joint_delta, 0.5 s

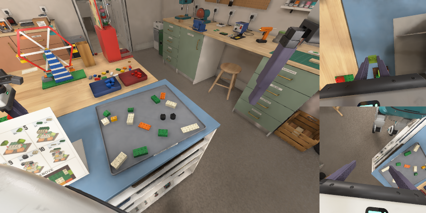R joints 109 36 -73 97 -69 115 -111, 410 -162 1188, 0 0 -100, 0 100 0, 128. L joints 41 100 -61 72 -76 74 -66, 282 703 916, 0 0 -100, -61 -79 0, 30. Torso joints 396. Base. Head 20 45. Camera 146 28 1368, 66 24 -71, 34 -94 0

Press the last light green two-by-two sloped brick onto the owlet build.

R500500500501500500500500 L542570300422644420301490 B500500500 E499500
